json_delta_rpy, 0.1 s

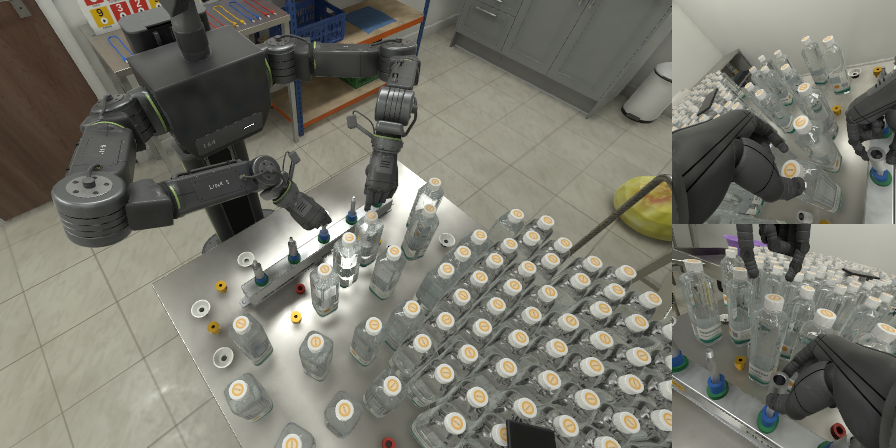R 449 57 154, -5 47 -88, 100 9 0, 7, tips 14 25 104, 13 53 105, 6 37 53, -9 36 47, -18 35 43. L 524 122 249, -10 -10 -99, -75 67 0, 21, tips 13 -16 105, 13 -63 106, 5 -36 62, -8 -34 55, -18 -33 50. Base. Camera 831 -242 823, -43 38 -82, 64 77 3

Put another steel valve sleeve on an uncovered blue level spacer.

{"right": {"position": {"x": 0.0, "y": 0.1, "z": -9.5}, "grip": 0.00}}
